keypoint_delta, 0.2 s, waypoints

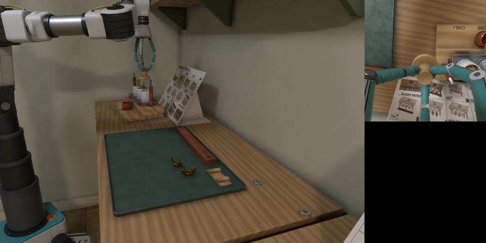R -185 147 1236, 0 100 -1, 7 1 100, 21, tips 0 -17 199, 14 9 199, -15 8 199. Base. Camera 426, 0 32 95, 100 -1 0

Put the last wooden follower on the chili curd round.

R493489570502501517500501487t500510497i487491494m514490494
